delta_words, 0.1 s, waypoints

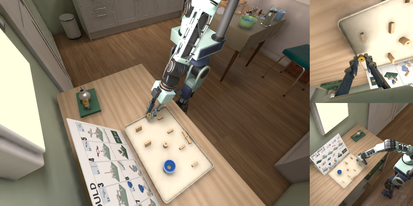R -5 635 402, -37 91 -20, 47 0 -88, 25. Base. Camera 695, 2 80 60, 100 -3 0

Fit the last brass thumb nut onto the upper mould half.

R left 31 up 19 away 40 tipaway 0 close 24 B500500500
